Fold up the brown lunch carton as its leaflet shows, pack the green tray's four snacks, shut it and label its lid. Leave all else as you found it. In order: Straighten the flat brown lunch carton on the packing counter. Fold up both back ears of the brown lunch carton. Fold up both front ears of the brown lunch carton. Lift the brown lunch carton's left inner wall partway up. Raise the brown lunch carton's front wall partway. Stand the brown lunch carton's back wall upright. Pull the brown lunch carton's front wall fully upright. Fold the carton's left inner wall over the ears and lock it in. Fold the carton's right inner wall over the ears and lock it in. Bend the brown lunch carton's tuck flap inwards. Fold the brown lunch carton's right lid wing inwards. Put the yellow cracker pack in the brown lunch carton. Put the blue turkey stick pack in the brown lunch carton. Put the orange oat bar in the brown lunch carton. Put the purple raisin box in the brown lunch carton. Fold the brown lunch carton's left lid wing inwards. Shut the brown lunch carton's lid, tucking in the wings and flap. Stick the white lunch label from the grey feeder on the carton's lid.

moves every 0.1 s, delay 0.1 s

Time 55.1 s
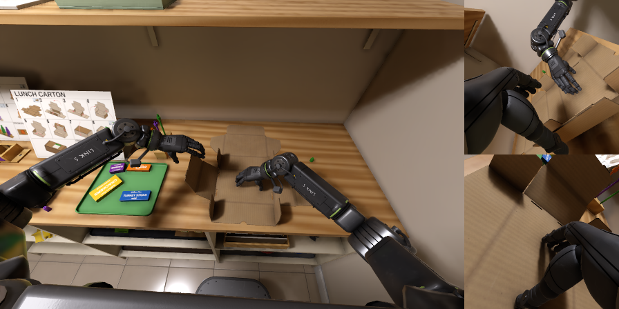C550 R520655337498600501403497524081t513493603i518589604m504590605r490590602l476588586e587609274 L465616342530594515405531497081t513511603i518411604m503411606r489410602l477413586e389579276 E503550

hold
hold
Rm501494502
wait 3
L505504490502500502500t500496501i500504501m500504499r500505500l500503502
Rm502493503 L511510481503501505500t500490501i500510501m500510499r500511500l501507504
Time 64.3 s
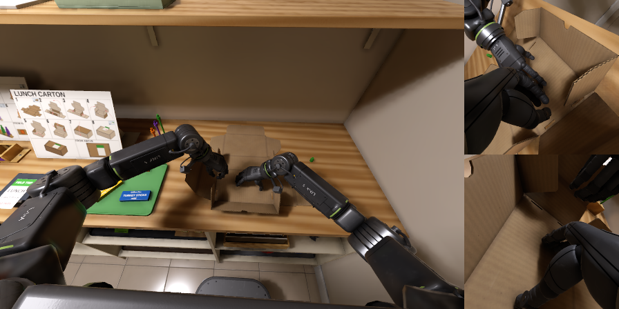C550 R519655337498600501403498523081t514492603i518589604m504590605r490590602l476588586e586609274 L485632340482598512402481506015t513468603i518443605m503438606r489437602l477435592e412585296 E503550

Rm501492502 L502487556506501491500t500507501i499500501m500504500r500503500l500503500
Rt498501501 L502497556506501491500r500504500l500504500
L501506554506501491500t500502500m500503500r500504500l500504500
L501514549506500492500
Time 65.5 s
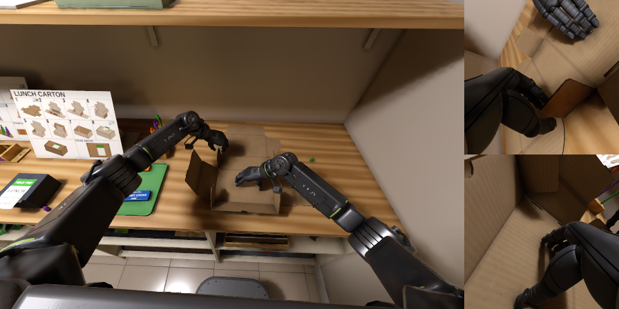C550 R519655337498600501403498523081t513493603i518589604m503589605r490590602l476588586e587609273 L487643376501597524400500506024t513479604i517442606m503442606r489442602l476440592e432589303 E503550

Rm502493503
hold
hold
hold
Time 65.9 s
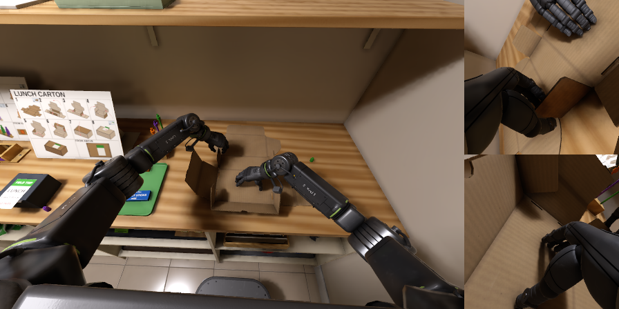C550 R519655337498600501403497523081t513493604i518589604m504590606r490590602l476588586e586609273 L487644375501597524400499506024t513479604i517442606m503442606r489442602l476440592e432589303 E503550

Rm501493502 Lt500494500i501503500
Lt500492500i501507499
Rm501493501 Lt501492500
Lt501491499i500507499
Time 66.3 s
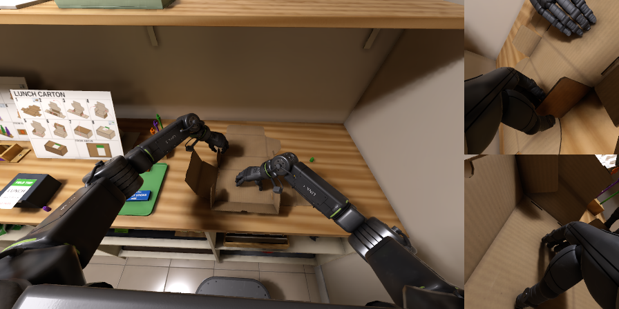C550 R519655337497600501403497523081t513493604i518589604m503590606r490590602l476588586e587609273 L487644376501597524400499506015t513472605i518448605m503442606r489442602l476440592e432589303 E503550

Lt502490498i500506498
Lt502489498i500506498
Lt501492498i499506498
Lt501488496i499506498
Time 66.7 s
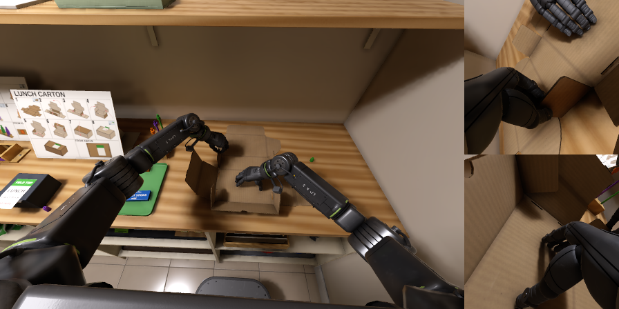C550 R519655337498600501403498523081t513493604i518589604m503590605r490590602l476588586e586609273 L487644375501597524400499506005t514464604i518452604m503442606r489442602l476440592e432589303 E503550

Lt501487495
Rt499501500
Lt501487495
Rt500501500 Lt500488495
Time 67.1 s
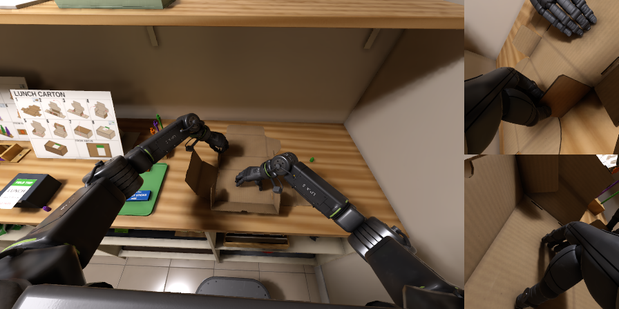C550 R519655337498600501403498523081t513493604i518589604m503590605r490590602l476588586e586609273 L487644375501597524400499506003t514461603i518450605m503442606r489442602l476440592e432589303 E503550

hold
hold
L500496497501500501500
L500493493503500501500
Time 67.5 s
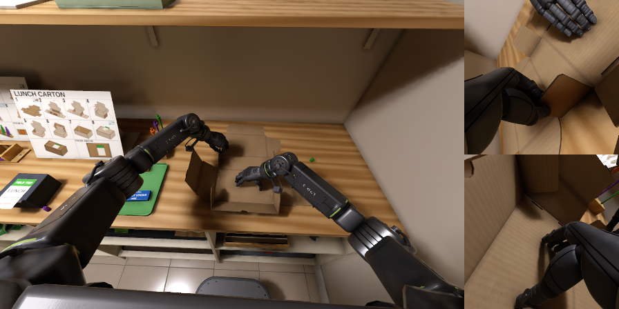C550 R519655337498600501403498523081t513493603i518589604m503590605r490590602l476588586e586609273 L487644375501597524400499506002t514461603i518450605m503442606r489442602l476440592e432589303 E503550

Rt500501500 L501489488504500502500
L501488484505500502500
L501487481505501503500
L501487479506501504500
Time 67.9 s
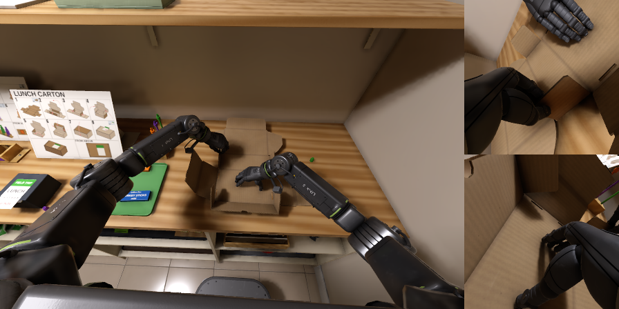C550 R519655337498600501403498523081t513492603i518589604m504590605r490590602l476588586e587609273 L487640371498595530400496506002t513461603i518449605m503442606r489442602l476440592e424589300 E503550

L501489476506501504500
R502507497 L502490474507501504500
L501494472507501504500
L501497471507501504500e480498490
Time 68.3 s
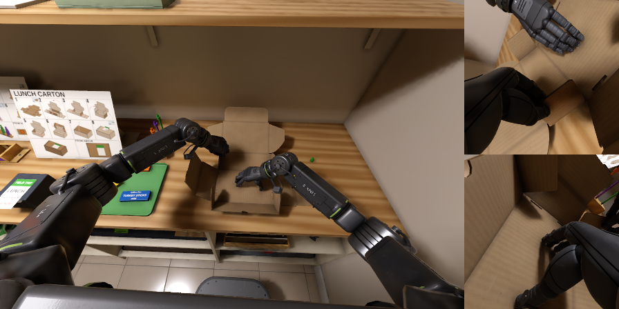C550 R519655336498600501403498523081t513492603i518589604m505590605r490590602l476588586e587609273 L487637363493592538401490506002t512460603i518449605m503442606r489442602l476440592e416589296 E503550

L500502471507501504500
Rm499493503 L500506471506501504500
L500510473506501504500
L500513476506501504500
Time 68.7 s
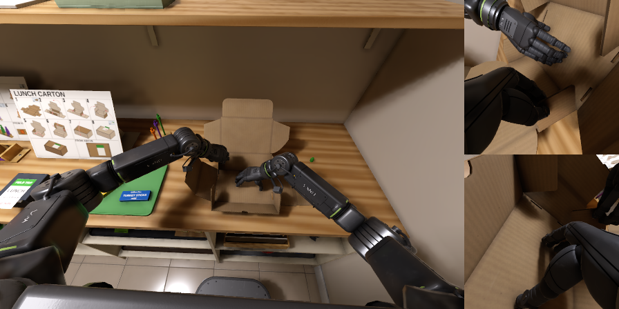C550 R519655337498600501403498523081t513493603i518589604m504590605r490590602l476588586e587609273 L487638354489588547401485505002t512460603i518449605m503442606r489442602l476440592e410589293 E503550

L500515479505502504500
Rm499492502 L499517482504502504500
L499517485504501503500
L499515489503501503500
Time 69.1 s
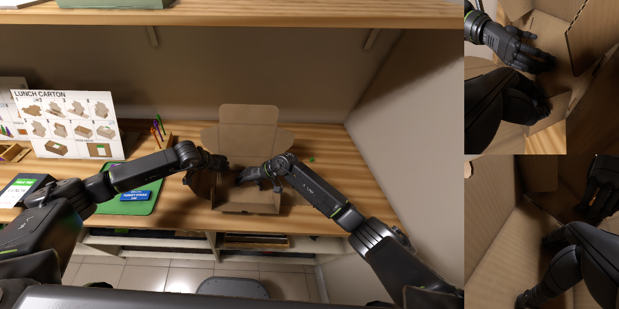C550 R519655337498600501403497523081t512493603i518589604m504590606r490590602l476588586e587609274 L487642348487584552402481506003t513461603i517449605m503442606r489442602l476440592e408592289 E503550

Rm499492501 L499511493
hold
L500504500500500501500
Rt501501500
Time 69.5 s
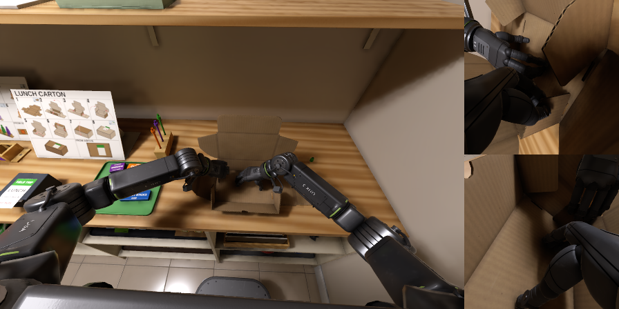C550 R519655337498600501403498523081t512492603i518589604m503590605r490590602l476588586e587609274 L487644346486583554402480506003t513461603i518449605m503442606r489442602l476440592e408593288 E503550

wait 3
Rt502501500
hold
hold
Rm499492503
hold
R502500499m499491503
R502480499
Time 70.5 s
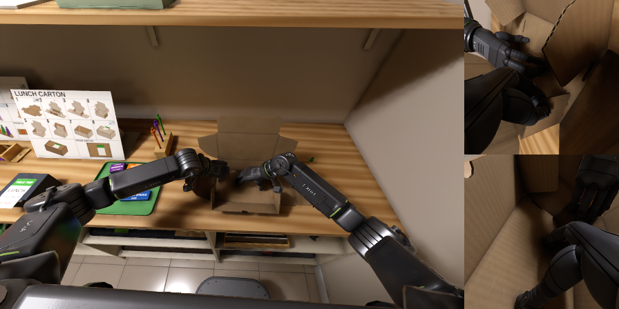C550 R519655337498600501403498522081t514493603i518589604m503590606r490590602l476588586e587609274 L487644346486583554402480506003t513461603i517449605m503442606r489442602l476440592e408593288 E503550

R502458499t500499501
R502439500499501500500t499497501m500499500e516477515
R504438498498503503500m501506498e519474514 L499503500
R509448497495506509500t499498500m501507498
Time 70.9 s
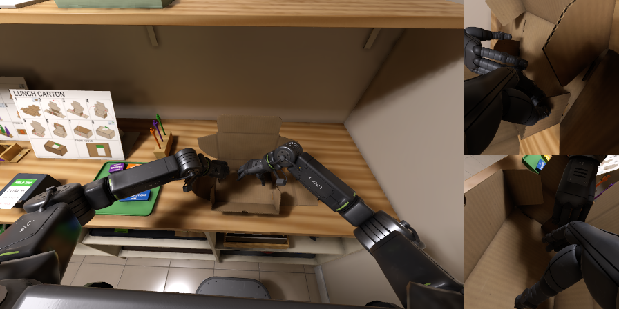C550 R520638336498600500403498524081t513490603i518589604m503584607r490590602l476588586e592603277 L487644345486583554402480506003t514461603i518449605m503442606r489442602l476440592e408593287 E503550

R513463497493508514500
R517478497492510518500m500503499
R518487496492510519500
R518493496491511519500
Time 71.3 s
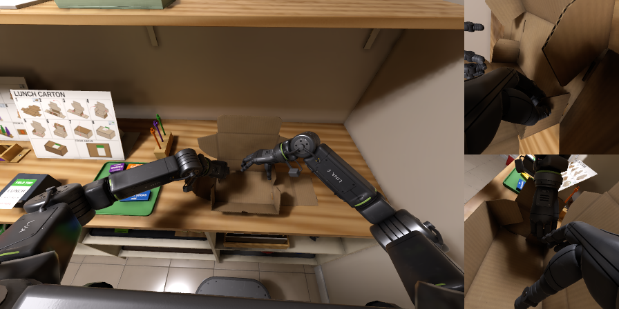C550 R525628335479597492408483535081t513490603i518589604m503590605r490590602l476588586e598602273 L487644345486583554402480506003t514461603i517449605m503442606r489442602l476440592e407593287 E503550

R517495496491511519500
R517496496492511519500
R517496496492510519500
R517496496492510518500
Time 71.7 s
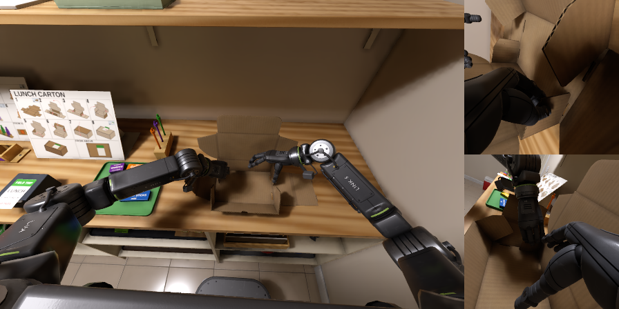C550 R530625334456589487419467549081t513490603i518589604m503590605r490590602l476588586e602604264 L487644345486583554402480506003t514461603i517449605m503442606r489442602l476440592e407593287 E503550

R517496496492511518500
R516496495492511518500
R516496495492511519500
R516497495492510519500
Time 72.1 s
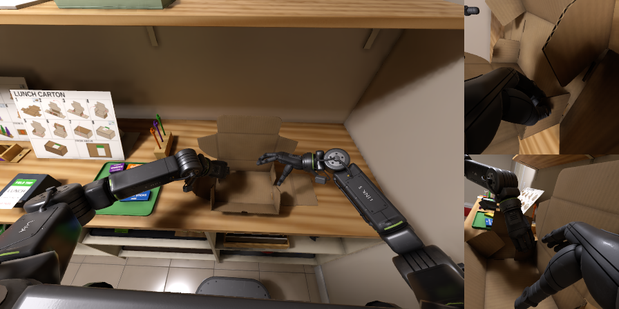C550 R535623332435575486436456563081t513490603i518589604m503590605r490590602l476588586e603607256 L487644345486583554402480506003t514461603i517449605m503442606r489442602l476440592e407593287 E503550

R515497495492510518500
R514498494492511518500
R512498493492511518500
R510500491492511519500
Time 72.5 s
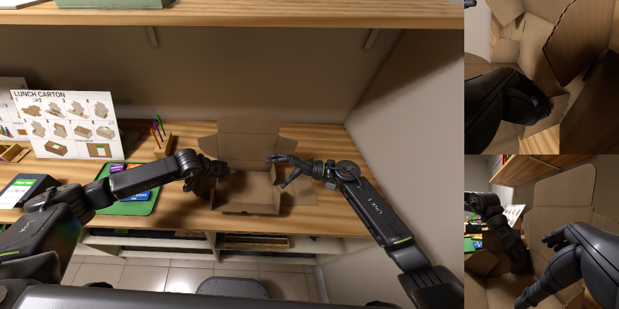C550 R540622331419557490456450575081t513490603i518589604m503590605r490590602l476588586e603610247 L487644345486583554402480506003t514461603i517449605m503442606r489442602l476440592e407593287 E503550

R507501489492510519500
R504503487492510519500e485516472
R501504486492510518500e483516471
R499506485492510518500
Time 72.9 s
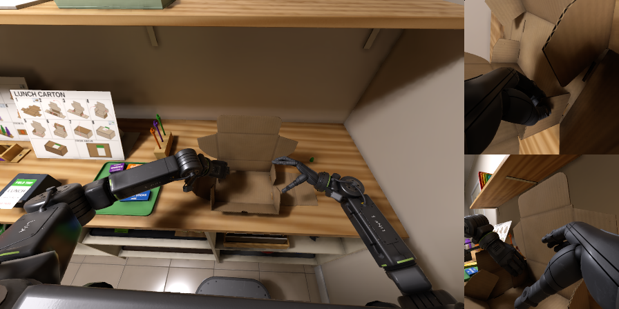C550 R542622327407536496477451584081t513490603i518589604m503590605r490590602l476588586e599615237 L487644345486583554402480506003t514461603i517449605m503442606r489442602l476440592e407593287 E503550

R498506484492511518500
R497506483492511519500
R497506484493510517500
R498504489495506511500
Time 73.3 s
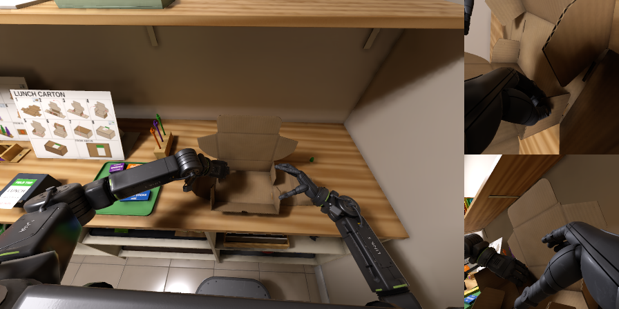C550 R541623322401515506499456590081t513490603i518589604m503590605r490590602l476588586e591620226 L487644345486583554402480506003t514461603i517449605m503442606r489442602l476440592e407593288 E503550

hold
hold
R500500500
hold
Rt500508501i500499500m500491500r500494500l498505496
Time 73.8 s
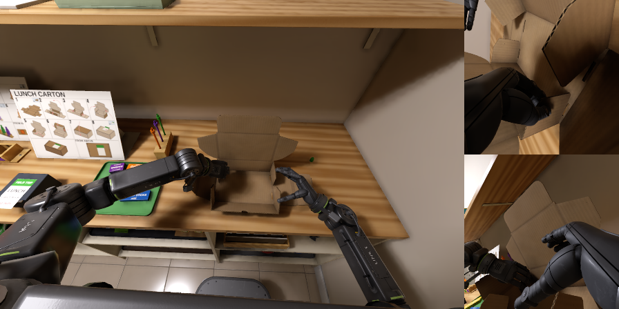C550 R541624321401511508503458591081t513490603i518589604m503590605r490590602l476588586e590620224 L487644345486583554402480506003t514461603i517449605m503442606r489442602l476440592e407593288 E503550

Rt500520501i500493502m500480501r500485502l496506495
Rt500522501i501486503m500480500r499480502l495505496
Ri501490502m500483500r500480501l496505496
Rm500488500r500486499l497505496
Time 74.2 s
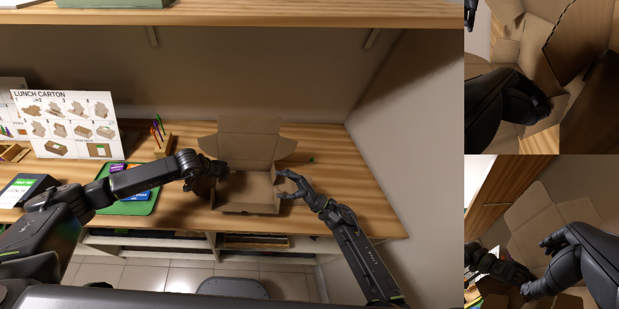C550 R541624321401511508503458591048t513510605i518574608m503569606r489570604l472592583e590620224 L487644346486583554402480506003t514461603i517449605m503442606r489442602l476440592e408593288 E503550

Rm500492500r501491498l498505495
Rr500496498l498505495
Rl498505495
Rl498505495
Rl498505495
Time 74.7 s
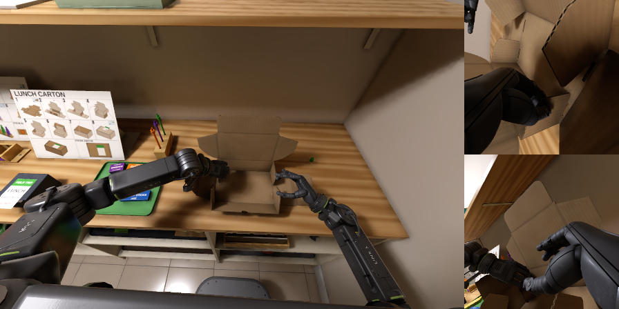C550 R541624321401511508503458591041t513513605i518571608m503561606r489561602l470597579e590620224 L487644346486583554402480506003t514461603i517449605m503442606r489442602l476440592e407593288 E503550

Rl499505495
Rl499505495
Rl499505495
Rl499503496
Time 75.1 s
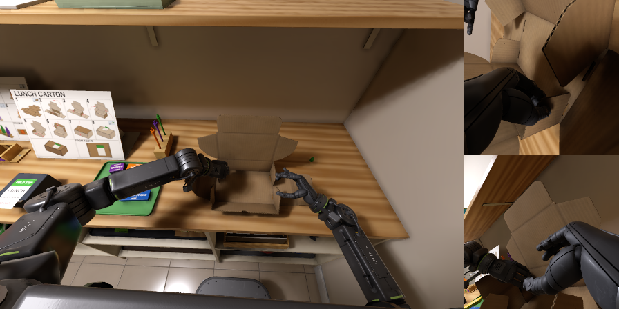C550 R541624321401511508503458591041t513513605i518571608m503561606r489561602l469602574e590620224 L487644346486583554402480506003t514461603i517449605m503442606r489442602l476440592e407593288 E503550

R499503500l499502497
R499513500l499502497
R498521501
R498521502501500500500
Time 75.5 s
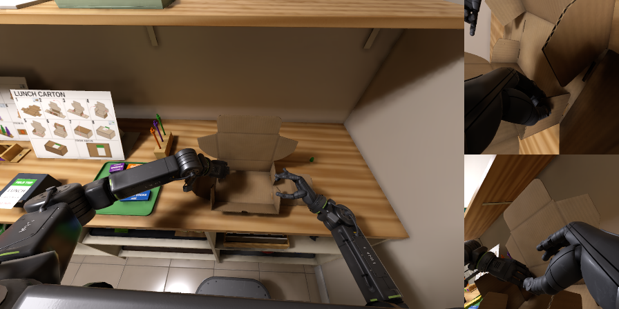C550 R541627321401510508503458591041t513513605i518572608m503561606r489561602l469602573e588621225 L487644346486583554402480506003t514461603i517449605m503442606r489442602l476440592e408593288 E503550

R499515504
R500508508
R500503513l499502497
R500501516e495503516
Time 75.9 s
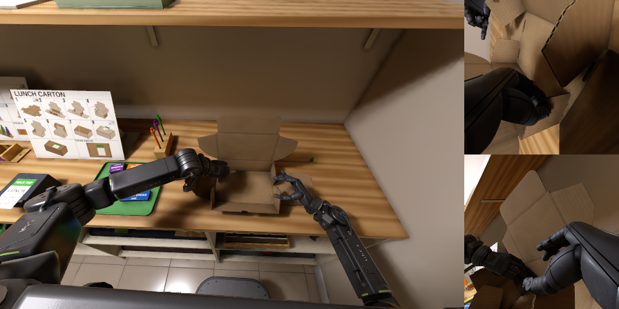C550 R540631324401510508503458590041t515513605i518572608m503561606r489561602l468603573e586622229 L487644346486583554402480506003t514461603i517449605m503442606r489442602l476440592e408593288 E503550

R500502517t496501499
R500503516t493501499
R500504516t490500498
R500505516t487497498
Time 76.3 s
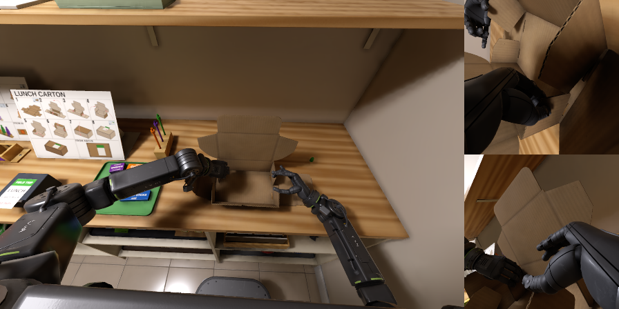C550 R540632330401510508503458591038t515516604i518572608m503561606r489561602l468603573e585623235 L487644346486583554402480506003t514461603i517449605m503442606r489442602l476440592e408593288 E503550

R499506515t484494498
R499507515t483490499
R499509514t484486499
R499511514t486482499
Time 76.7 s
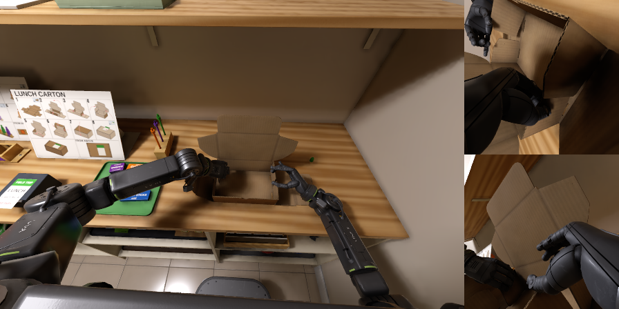C550 R540633336401511508503458591036t510518604i518572608m503561606r489561602l468603572e584623241 L487644346486583554402480506003t514461603i517449605m503442606r489442602l476440592e408594288 E503550

R499512512499501500500t490480499
R499512507497501501500t495481499
R499511502495501501500t499486499
Rt499495498
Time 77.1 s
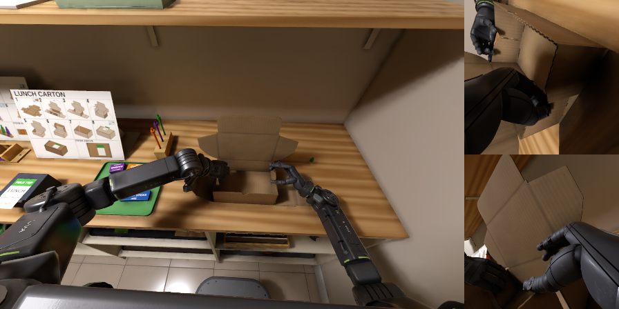C550 R540636340401510508503461592043t514511606i518572608m503561606r490562602l468603572e583623244 L487644345486583554402480506003t514461603i517449605m503442606r489442602l476440592e408593288 E503550

Rt497502496
Rt495506495
R500505498t492508494r498498501
Rt488503496r497496501
